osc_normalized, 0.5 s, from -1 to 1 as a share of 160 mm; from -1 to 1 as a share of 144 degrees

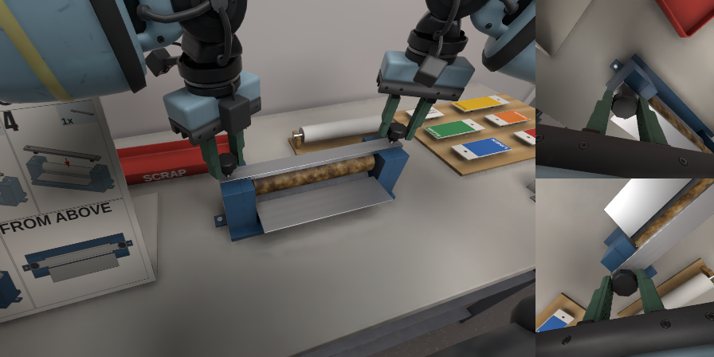R 501 -346 139, 1 1 -100, 50 87 1, 32. L 500 -44 139, 0 0 -100, 51 -86 0, 32. Base. Head -16 45. Camera 207 -23 390, 68 -20 -70, -28 -96 0

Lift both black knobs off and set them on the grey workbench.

[-0.004, 0.000, 0.060, 0.000, 0.001, -0.014, 0.59, -0.003, -0.003, 0.062, 0.000, 0.000, -0.018, 0.59, 0.000, 0.000, 0.000, 0.000, 0.000]
